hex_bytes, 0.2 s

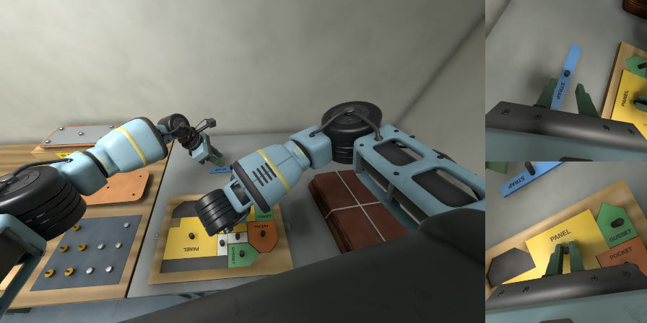R -35 503 248, 9 88 46, 98 -1 -18, 13. L -86 471 434, 56 82 14, 24 0 -97, 38. Base. Head -14 48. Camera 541, 0 74 67, 100 0 0

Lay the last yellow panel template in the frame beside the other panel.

7F5800817800800800FFF800800800800800800A6E800800800800800
